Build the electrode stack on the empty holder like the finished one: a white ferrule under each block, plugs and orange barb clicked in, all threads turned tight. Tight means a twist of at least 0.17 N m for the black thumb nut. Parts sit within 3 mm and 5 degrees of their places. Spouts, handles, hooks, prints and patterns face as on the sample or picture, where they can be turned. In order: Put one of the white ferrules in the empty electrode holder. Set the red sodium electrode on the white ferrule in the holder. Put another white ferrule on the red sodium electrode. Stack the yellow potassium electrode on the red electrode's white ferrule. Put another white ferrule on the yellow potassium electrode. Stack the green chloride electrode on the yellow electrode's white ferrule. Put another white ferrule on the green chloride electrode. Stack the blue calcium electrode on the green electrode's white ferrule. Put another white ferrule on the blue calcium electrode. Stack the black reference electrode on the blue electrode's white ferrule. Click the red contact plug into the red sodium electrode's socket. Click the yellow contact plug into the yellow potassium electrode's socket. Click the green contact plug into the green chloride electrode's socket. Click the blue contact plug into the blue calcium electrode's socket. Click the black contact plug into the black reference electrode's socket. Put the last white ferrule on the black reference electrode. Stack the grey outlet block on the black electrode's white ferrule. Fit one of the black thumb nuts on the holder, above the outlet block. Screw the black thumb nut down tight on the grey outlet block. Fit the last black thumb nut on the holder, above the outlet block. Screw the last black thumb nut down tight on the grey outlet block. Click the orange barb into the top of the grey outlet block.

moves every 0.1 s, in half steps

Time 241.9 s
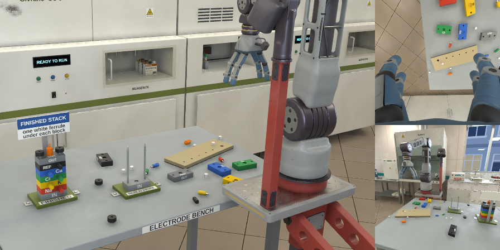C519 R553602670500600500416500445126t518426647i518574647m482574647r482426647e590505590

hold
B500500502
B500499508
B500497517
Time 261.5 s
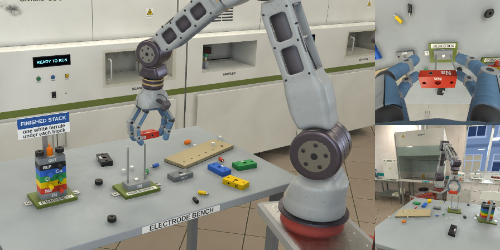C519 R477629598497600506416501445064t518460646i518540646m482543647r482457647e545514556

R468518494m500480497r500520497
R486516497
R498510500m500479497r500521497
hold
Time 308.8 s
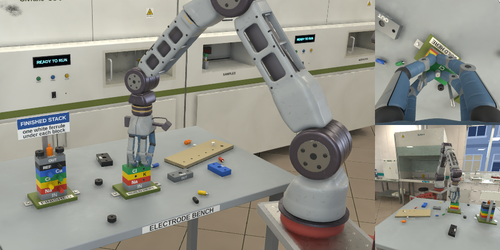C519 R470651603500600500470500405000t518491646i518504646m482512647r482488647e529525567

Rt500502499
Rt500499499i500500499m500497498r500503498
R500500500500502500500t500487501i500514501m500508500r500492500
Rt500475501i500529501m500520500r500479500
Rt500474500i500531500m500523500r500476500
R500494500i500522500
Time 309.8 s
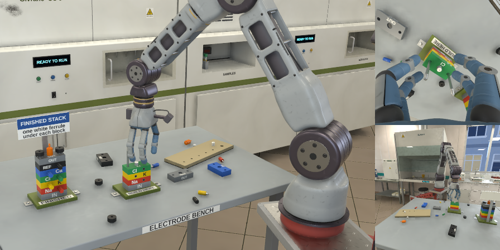C519 R472643604500600500469500405060t518462646i518538647m482536647r482463646e534522566

R568440542500516500500
R595458558500526500500
R610482569500532500500
R618506573500536498500
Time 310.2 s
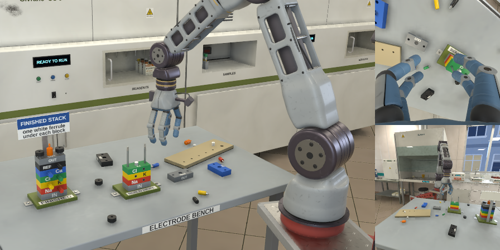C519 R490634615500600500453500411059t518463646i518537647m482536647r482463646e547516566

R618522573500536498500
R616534571500536500500
R614544571500536500500
R608558567500534498500
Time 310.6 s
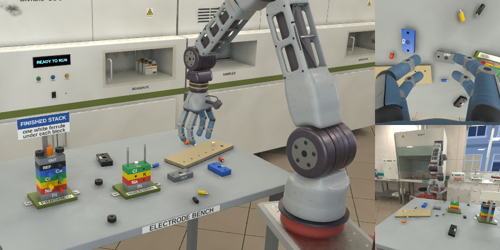C519 R514641631499600499432499427058t518463646i518537647m482536647r482463646e555516574

R599574560502532498500
R579584549502526498500
R552584533
R527572518500504498500
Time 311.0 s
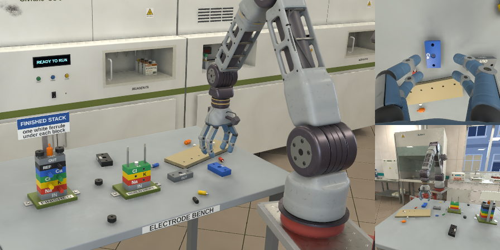C519 R530657641500600500420500440058t518463646i518537647m482536647r482463646e556522588

R512550507
R504528502
R500512500502500500500
hold
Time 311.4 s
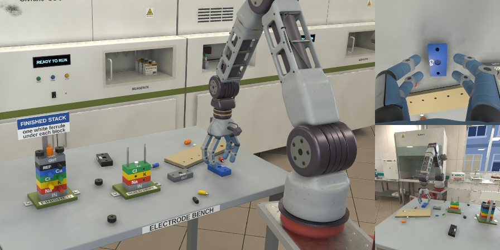C519 R532664642500600500420500441058t518463646i518537647m482536647r482463646e555526593

hold
hold
R500512500500498500500t500503500i500496500m500496500r500503500
R500526500t500505500i500495500m500495500r500505500
R500530500t500505500i500495500m500495500
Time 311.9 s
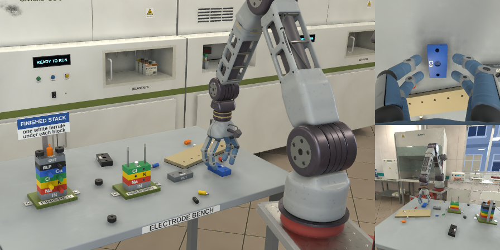C519 R532667642500600500420500440053t518465646i518534647m482534647r482465646e554527594

R502524498t500505500i500494500m500495500r500505500
R500516500t500505500i500494500m500495500r500505500
R500512500t500505500i500494500m500495500r500505500
Rt500505500i500494500m500494500r500505500
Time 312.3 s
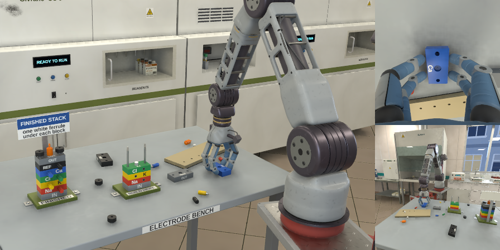C519 R532671642500600500420500440040t518471647i518528647m482528647r482471647e553529596

Rt500505500i500494500m500494500r500505500
Rt500499500i500499500m500499500r500505500
Rt500504499i500492498m500493498r500506499
Rt500512496i500482494m500483494r500516495
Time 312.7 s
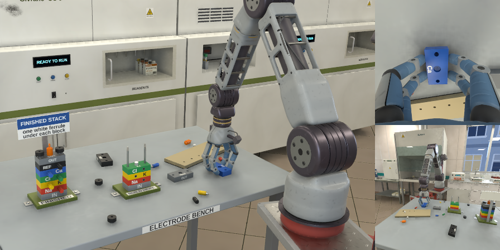C519 R532671642500600500420500440038t518472647i518526647m482526647r482473647e553529597

R500498500t500519494i500473490m500474490r500525491
R498488500t500520493i500473489m500473490r500527490
R496474498m500474490
R485450491
